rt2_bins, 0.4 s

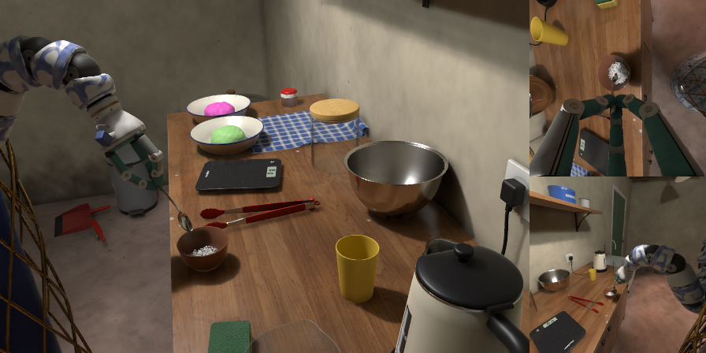R 356 246 178, 49 7 -87, -86 -12 -50, 0, tips 0 -13 145, 5 0 147, -5 0 147. Camera 1016 -288 594, -53 72 -46, 83 56 -8

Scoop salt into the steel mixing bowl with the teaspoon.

0 129 132 93 131 128 126 241 128 128 128 128 128 128 128 128 128
